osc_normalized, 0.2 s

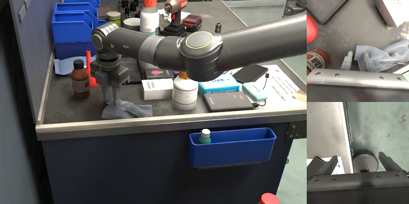R 596 65 992, 0 0 -100, 0 -100 0, 110. L 365 769 918, 8 -2 -100, -69 -72 -4, 28. Camera -534 794 1496, 82 -14 -55, -15 -99 3

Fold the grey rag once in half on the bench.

[0.000, 0.000, 0.000, 0.000, 0.000, 0.000, -1.00, 0.000, 0.000, 0.000, -0.003, 0.003, -0.001, 0.54]
